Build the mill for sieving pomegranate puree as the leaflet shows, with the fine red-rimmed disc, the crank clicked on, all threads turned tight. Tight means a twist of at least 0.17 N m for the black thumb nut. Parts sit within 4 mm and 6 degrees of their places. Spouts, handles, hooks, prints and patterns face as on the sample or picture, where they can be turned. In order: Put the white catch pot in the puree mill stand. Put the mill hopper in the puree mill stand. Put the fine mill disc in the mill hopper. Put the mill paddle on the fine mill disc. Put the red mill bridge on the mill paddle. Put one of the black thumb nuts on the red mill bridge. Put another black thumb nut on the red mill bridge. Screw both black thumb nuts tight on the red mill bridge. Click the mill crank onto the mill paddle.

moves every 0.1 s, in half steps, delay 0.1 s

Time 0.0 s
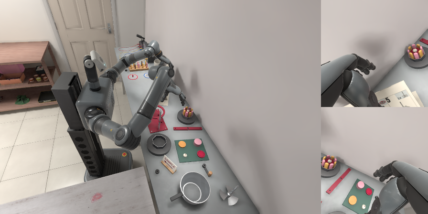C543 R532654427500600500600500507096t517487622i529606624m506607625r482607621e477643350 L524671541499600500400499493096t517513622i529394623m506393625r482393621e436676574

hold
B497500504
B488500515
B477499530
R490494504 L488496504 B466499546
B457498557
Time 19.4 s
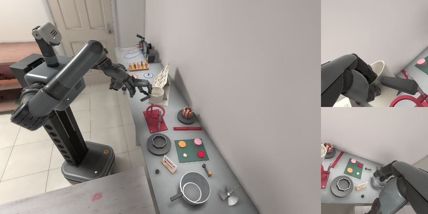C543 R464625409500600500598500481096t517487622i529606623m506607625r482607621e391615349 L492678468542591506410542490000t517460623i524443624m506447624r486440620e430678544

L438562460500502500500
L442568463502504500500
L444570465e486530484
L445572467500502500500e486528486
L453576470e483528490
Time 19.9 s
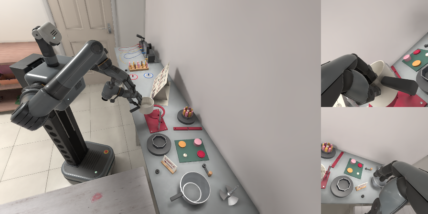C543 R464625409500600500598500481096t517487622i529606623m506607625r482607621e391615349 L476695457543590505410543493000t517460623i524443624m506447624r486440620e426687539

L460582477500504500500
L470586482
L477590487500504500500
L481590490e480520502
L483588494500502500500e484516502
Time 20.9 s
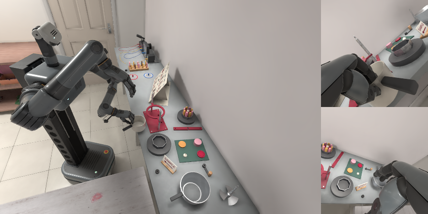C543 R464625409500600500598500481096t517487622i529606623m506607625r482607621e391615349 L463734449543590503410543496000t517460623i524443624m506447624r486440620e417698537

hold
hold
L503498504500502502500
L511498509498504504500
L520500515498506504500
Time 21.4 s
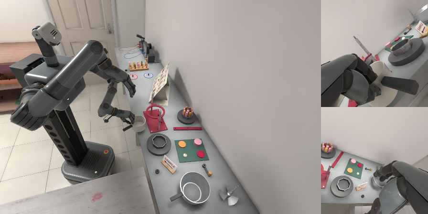C543 R464625409500600500598500481096t517487622i529606623m506607625r482607621e391615349 L464735450541591503409541497000t517460623i524443624m506447624r486441620e417698538

L526500521498508504500
L529500524
L531500524498502500500
L531500524r500502499
L529500526
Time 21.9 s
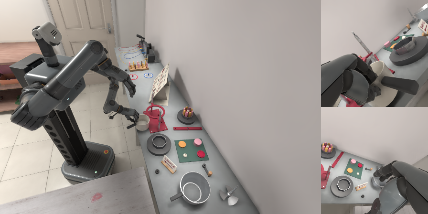C543 R464625409500600500598500481096t517487622i529606623m506607625r482607621e391615349 L472735455539592499408539500000t517460623i524443624m506447624r486441619e417693545

L525502523500500496500
L522504521501500494500e505488513
L520502518499500492500e503488512
L518502516499500490500e499492510
L516504518501500490500
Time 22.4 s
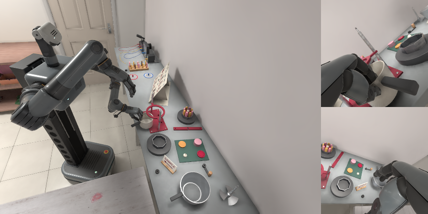C543 R464625409500600500598500481096t517487622i529606623m506607625r482607621e391615349 L479736461543590499410543500000t517460623i524443624m506447624r486440619e417690549

L514504518501500490500
L514504518499500490500
L514504516499500490500
L514504516499500490500
L512504514499500492500
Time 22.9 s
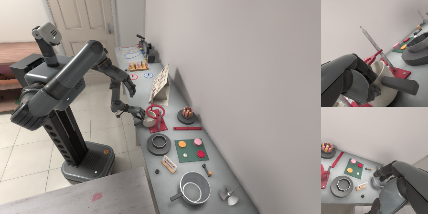C543 R464625409500600500598500481096t517487622i529606623m506607625r482607621e391615349 L483738466551586499414551500000t517460623i524443624m506447624r486440619e416689552

L507504507500500496500
L502502502
hold
hold
L500500500
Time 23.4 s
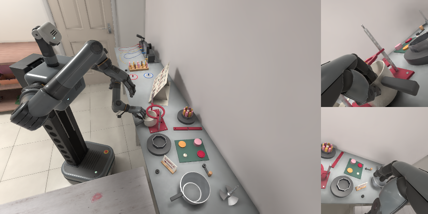C543 R464625409500600500598500481096t517487622i529606623m506607625r482607621e391615349 L485739467553585499415553500000t517460623i524443624m506447624r486440619e416689552

hold
L500502500t503476489i499517492m500511494r500501500
Lt501491497i500506498m500504498
Lt500501500i500499500m500499500r500499500
Lt500501500m500499500r500499500
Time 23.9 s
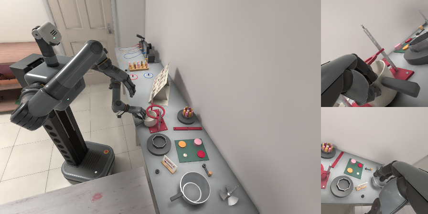C543 R463625409500600500598500481096t517487622i529606623m506607625r482607621e391615349 L485739467553585499415553500000t517461623i524443624m506446624r486440620e416689552

Lt500501500i500498500m500498500r500498500
Lt500501500i500498500m500498500r500497500
Lt500506500i501494500m500493500r499493500
Lt500507500i501493500r499491501
Li500495500m500495500r499489502
Li500500501r499489502
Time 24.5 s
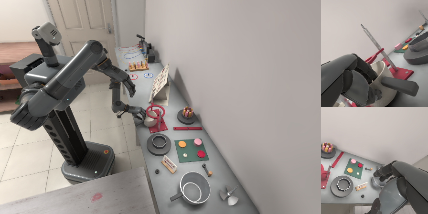C543 R463625409500600500598500481096t517487622i529606623m506607625r482607621e391615349 L484739467553585499415553500013t517467623i525436624m506439624r486437619e415689552

L504496502i500503500r499489502
L504490502r499489501
L502482502r499489501
L498472502
L496466502r499490501
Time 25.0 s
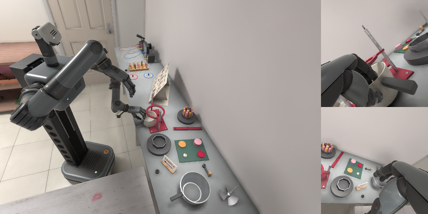C543 R463625409500600500598500481096t517487622i529606623m506607625r482607621e391615349 L483738467553585499415553500016t517470623i525436625m506438624r485431621e415689552

L494466499502504502500r499490501e509482511
L494470497503508504500t500504500i500496500m500495500r499487501
L495482491509518509500t500509500i501490500m500490500r499488499
L496490485512526514500t500509500
L496494481514530516500r499491499
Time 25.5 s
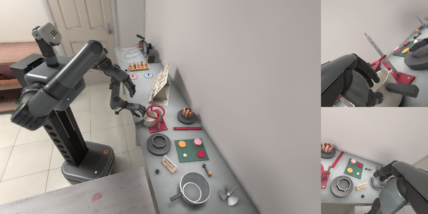C543 R464625409500600500598500481096t517487622i529606623m506607625r482607621e391615349 L481731466550587499414550507024t517473623i525433624m506433624r485421621e417685556

L498498482514530518500
L498500482514532518500r500496501
L498500482514532518500r500500501e521458507
L496498481514532518500r500504501
L494496481514532516500r501508500
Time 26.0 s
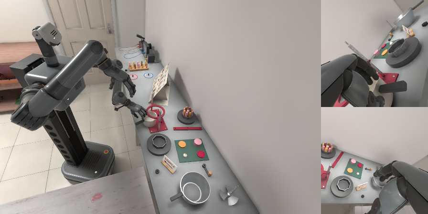C543 R464625409500600500598500481096t517487622i529606623m506607625r482607621e391615349 L480730461536593498414534538036t517479623i526427624m506428624r484412621e421676558

L496496481514530516500r501509500
L496496481514530518500r501508500
L496498481514530518500r501506500
L496498481514530516500r500505500
L496498481514530516500
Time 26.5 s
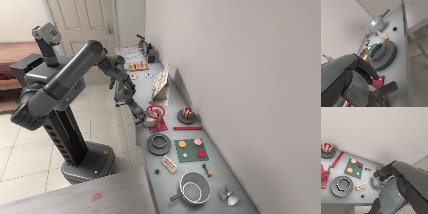C543 R464625409500600500598500481096t517487622i529606623m506607625r482607621e391615349 L478730456520598503425514565036t517480623i526427624m506428624r485424621e428666556

L496500481512528516500
L497504488509518511500
L499510494505508505500e511484489
L500508500502504502500e505494495
hold
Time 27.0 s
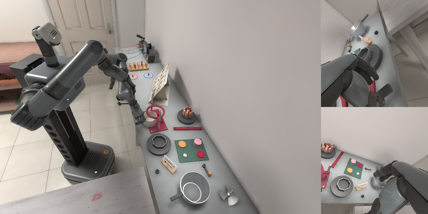C543 R464625409500600500598500481096t517487622i529606623m506607625r482607621e391615349 L477731452511599509440499580036t517480623i526427624m506428624r485427621e433658551

hold
hold
L494504497498498500500
L489512495
L490520497
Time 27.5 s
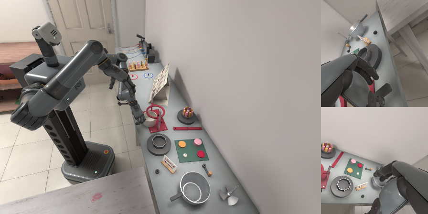C543 R464625409500600500598500481096t517487622i529606623m506607625r482607621e391615349 L477731452510599509440499580036t517480623i526427624m506428624r485427621e433659551

L496526500
L498524500
L500518500
hold
hold
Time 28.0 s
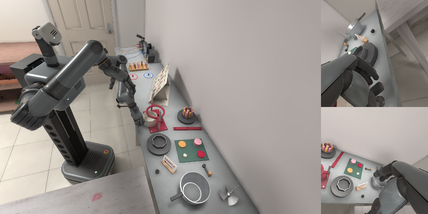C543 R464625409500600500598500481096t517487622i529606623m506607625r482607621e391615349 L476737452510599508440500580036t517480623i526427624m506428624r485427621e433663551

Lt500498500i500502500m500502500r500503500
Lt500496500i500504500m500504500r500505500
Li500504500r500505500
Lt500496500i500504500m500504500r500505500
Lt500497500i500504500m500504500r500505500
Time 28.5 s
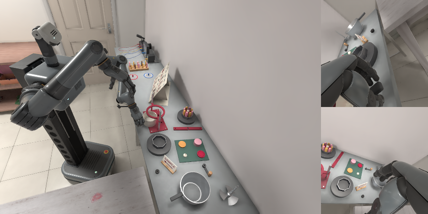C543 R464625409500600500598500481096t517487622i529606623m506607625r482607621e391615349 L476737452510599508440500580029t517476623i526431624m506431624r486432621e433663551

Lt500497500i500504500m500504500r500505500
L498500500t500497500i500504500m500504500r500505500
Lt500496500i500504500m500504500r500505500
Li500504500m500504500r501506500
L500500500t500501500i500504500m500504500r500501499
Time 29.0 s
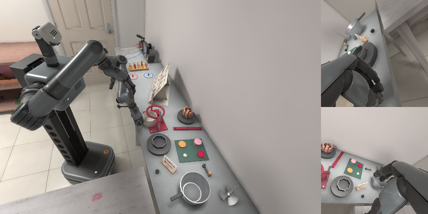C543 R464625409500600500598500481096t517487622i529606623m506607625r482607621e391615349 L475737452510599508440500580019t517472623i525437625m506437624r486438622e432663551

Li500505500m500504500r500500499
Li500505500m500499500
Lt500498500i500501500m500499500
Lt501486497i500504498m500503499r500501500
Lt503476493i499510496m500507498r500503499
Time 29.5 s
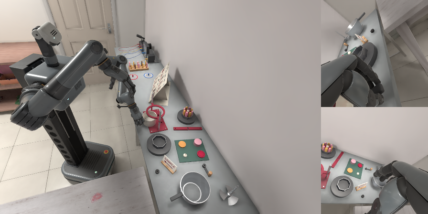C543 R464625409500600500598500481096t517487622i529606623m506607625r482607621e391615349 L475737452510599508440500580018t516474624i525441625m506439624r486439621e433663551

Lt503471490i499515494m500508497r500504499
hold
Lt503472490i499517493m500509496
hold
hold
L501500506500502500500
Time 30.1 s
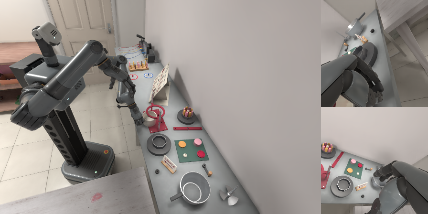C543 R464625409500600500598500481096t517487622i529606623m506607625r482607621e391615349 L475737452510599508440500580014t516471623i525441625m506440624r486440621e432663551

L503500512500506500500
L506500519500512500500
L507500523500518500500
L507502527500518500500
L507502527500518500500
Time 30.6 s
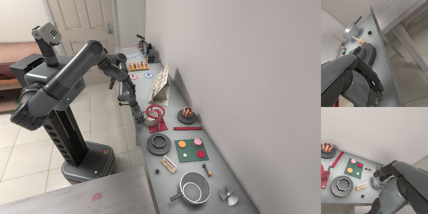C543 R464625409500600500598500481096t517487622i529606623m506607625r482607621e391615349 L477737456511599507448500586014t516471623i525441625m506440624r486440621e431660554

L507500527500518500500
L507500527500518500500
L507502527500518500500
L509502527500516500500
L509500523500514500500e504464500
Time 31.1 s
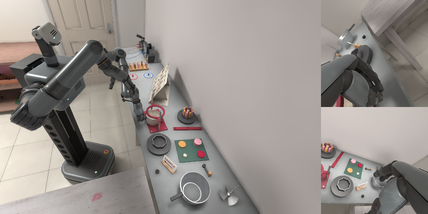C543 R463625409500600500598500481096t517487622i529606623m506607625r482607621e391615349 L478737463513599505464500593014t516471623i525441625m506440624r486440621e430653557

L510500519500512502500e504470498
L510500513e504480497
L511500507
L510500503
L506500501
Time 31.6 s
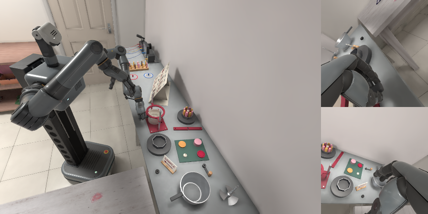C543 R464625409500600500598500481096t517487622i529606623m506607625r482607621e391615349 L481737467513599504470500595014t516471623i525441625m506440624r486440621e431646557

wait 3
Lt502486496i499508497m500505498r500502499
Lt501500500i500501500m500501500r500501500
Lt500501500i500499500m500499500r500499500
Lt500501500i500498500m500498500r500498500
Lt500501500i500498500m500497500r500497500
Lt500502500i500497500m500497500r500497500
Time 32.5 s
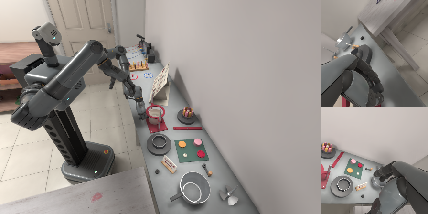C543 R464625409500600500598500481096t517487622i529606623m506607625r482607621e391615349 L482737467513599504470500595019t517474624i525439625m506438625r486439621e431646557

Lt500507500i501491500m500491500r499491500
L500500500t500505500
Lt500502500
hold
Lr500499500
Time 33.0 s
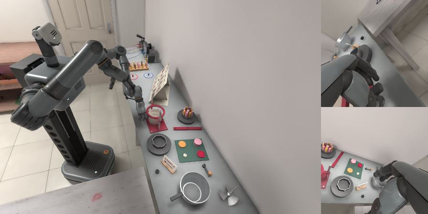C543 R464625409500600500598500481096t517487622i529606623m506607625r482607621e391615349 L482737467513599504470500595033t517478624i526429625m506429625r485429621e431646557

hold
L500496500
L498488500
L494478499
L490466497
L486452496
L483436494
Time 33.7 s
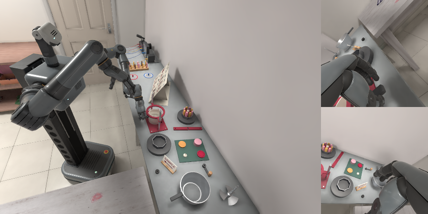C543 R464625409500600500598500481096t517487622i529606623m506607625r482607621e391615349 L480733466513599504470500595032t517478624i526429625m506429625r485429621e430644558

L483436494
L487450494
L492470497
hold
L500498500
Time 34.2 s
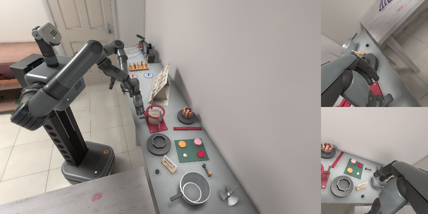C543 R463625409500600500598500481096t517487622i529606623m506607625r482607621e391615349 L477719465513599504470500595032t517478624i526429625m506429625r485429621e428636561

hold
hold
L499480512500498500500
L499458526500496500500
L499434542500494502500
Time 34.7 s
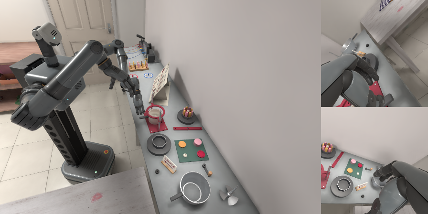C543 R464625409500600500598500481096t517487622i529606623m506607625r482607621e391615349 L477717466512599504470500595032t517478624i526429625m506429625r485429621e427635562

L498416552500494504500
L497408558500492504500
L495408558500492504500
L493408558500492504500
L491408557500492504500
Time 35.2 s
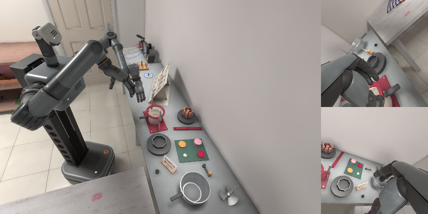C543 R464625409500600500598500481096t517487622i529606623m506607625r482607621e391615349 L476695480510599504464500593032t517478624i526429625m506429625r485429621e413624571

L489408557500492504500
L489408557500494504500
L487406557500494504500
L487408557499492506500
L485408557499492506500
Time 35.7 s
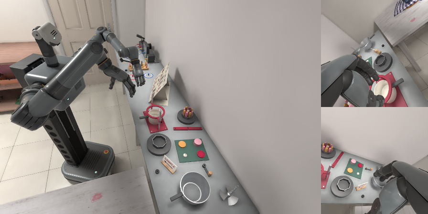C543 R464625409500600500598500481096t517487622i529606623m506607625r482607621e391615349 L473670496508600503457500590032t517478624i526429625m506429625r485429621e396619577

L483408556500492504500
L479408558500492504500
L479408558498492504500
L477408556498492504500
L477410558500492504500
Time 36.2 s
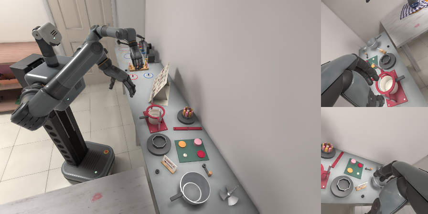C543 R464625409500600500598500481096t517487622i529606623m506607625r482607621e391615349 L468645511504600502451501587032t517478624i526429625m506429625r485429621e384618580

L475410557500492504500
L474412553500492504500
L477428544500492504500
L484450530
L494474515500498502500
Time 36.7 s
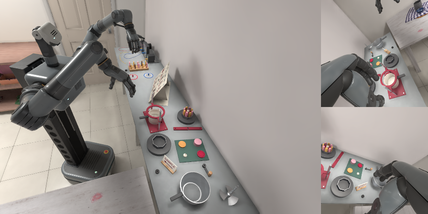C543 R464625409500600500598500481096t517487622i529606623m506607625r482607621e391615349 L461622525502600501445500583032t517478624i526429625m506429625r485429621e380618580

L500492504
hold
hold
hold
B506500500
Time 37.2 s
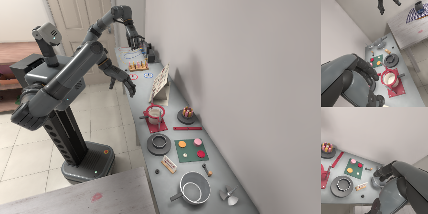C543 R464625409500600500598500481096t517487622i529606623m506607625r482607621e391615349 L460619527501600500444500583032t517478624i526429625m506429625r485429621e380618580

B517500500
B529500500
B540500499
B549500499
B556500499
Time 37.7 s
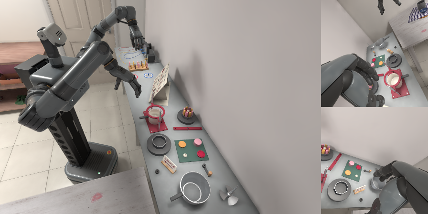C543 R474624407500600500598499481096t517487622i529606623m506607625r482607621e402615347 L470619525501600500444500583032t517478624i526429625m506429625r485429621e391618578

B561500499
B563500499
B563500499
B560500499
B555500499
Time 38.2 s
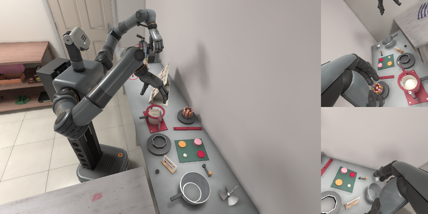C543 R507625400500600500598500481096t517487622i529606623m506607625r482607621e434615341 L504619518501600501444500583032t517478624i526429625m506429625r485429621e424618572

B548500499
B540500499
B529500499
B517500500
hold
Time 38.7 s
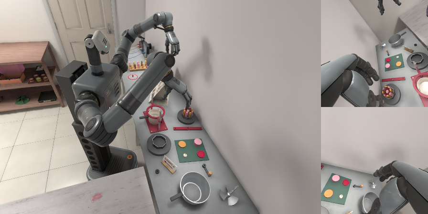C543 R532625395499600500598501480096t517487622i529606623m506607625r482607621e458615336 L530619513500600501444500583032t517478624i526429625m506429625r485429621e449618567

hold
B500500500
hold
R506504505502498502500
R505510513506492503500
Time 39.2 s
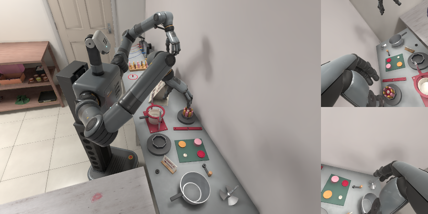C543 R532624395500600500598500480096t517487622i529606623m506607625r482607621e459615335 L529619513501600500444500583032t517478624i526429625m506429625r485429621e451618567

R498510522510488503500e496504496
R491508529514486504500e494502495
R488510539520482504500e496506496
R487512545524478505500e497512494
R488510551530478505500e495512491
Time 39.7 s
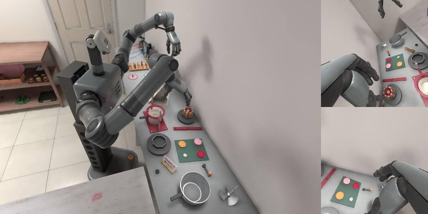C543 R531627402496599511600505492096t517487622i529606623m506607625r482607621e459616335 L530619513501600501445500583032t517478624i526429625m506429625r485429621e451618567

R486508557535476508500e495512491
R481500560539476508500e493512491
R479490564545478507500e493514491
R479476564553480508500e493518489
R481466560559484509500e491520489
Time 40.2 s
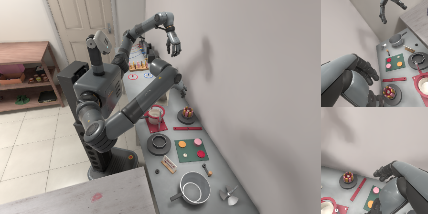C543 R526628419484590541598509517096t517487622i529606623m506607625r482607621e458619333 L530619513501600501444500583032t517478624i526429625m506429625r485429621e451618567

R490454551563490509500e489518489
R502442538567496512500e487520487
R515432524571504514500e487520487
R532428504575512516500e487520489
R552428482574522520500e485524486
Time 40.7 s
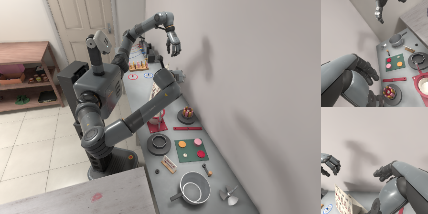C543 R525613433473550582596504528096t517487622i529606623m506607625r482607621e455624330 L530619513501600501445500583032t517478624i526429625m506429625r485429621e451618567

R573434462574530524500e487522489
R589444446571538528500e491520491
R598458435567542534500e495516493
R603478429564544539500e502514498
R607500427559546545500e506510501
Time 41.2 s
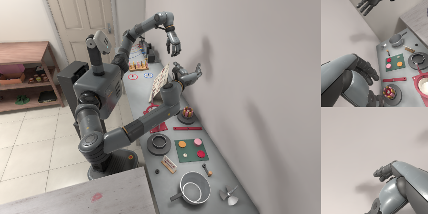C543 R545594423498484599599516505096t517487622i529606623m506607625r482607621e453629327 L530619513501600501445500583032t517478624i526429625m506429625r485429621e451618567

R605532429551548552500
R598566433542546559500e515510506
R588598437535544564500e519512508
R570630448528542570500e517508508
R547652457520538575500e515504508
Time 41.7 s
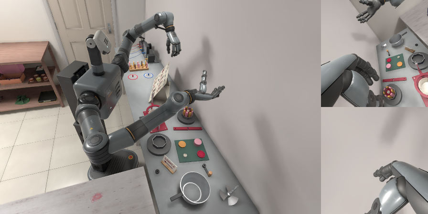C543 R574605403553458574575563483096t517487622i529606623m506607625r482607621e456632328 L530619513501600501444500583032t517478624i526429625m506429625r485429621e451618567

R522664464513534578500e515504508
R500668468507530581500e513498508
R481658458503530581500e513490510
R469640438499534578500e509482509
R461614419498538574500e509474511
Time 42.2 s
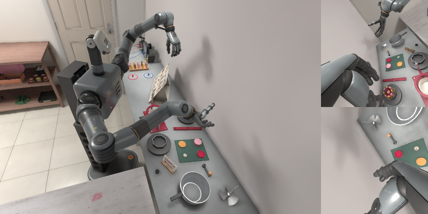C543 R580650391588505547507597477096t517487622i529606623m506607625r482607621e459632330 L530619513501600501445500583032t517478624i526429625m506429625r485429621e451618567

R450586408496542570500e505466511
R442558403495544566500e507464513
R438534408496540558500e505462513
R434518420498536552500e501466510
R437504433499534546500e501470510
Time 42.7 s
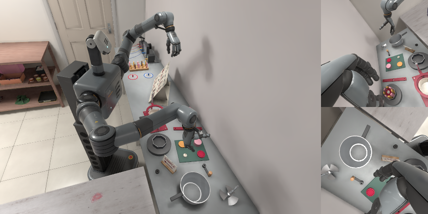C543 R565674366578560514441580485096t517487622i529606623m506607625r482607621e460624333 L530619513501600501444500583032t517478624i526429625m506429625r485429621e451618567

R440494445501530542500e501472510
R446488458502524536500e499476510
R451486466501520530500e499480508
R460486475501516524500e499484506
R470486483502512518500e499484506
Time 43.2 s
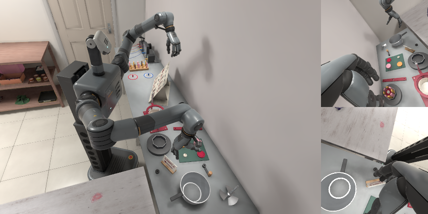C543 R548674352552585498415552504096t517487622i529606623m506607625r482607621e459617335 L530619513501600501444500583032t517478624i526429625m506429625r485429621e451618567

R477490487500508514500
R487492492499504508500
R494498495500502504500
hold
hold
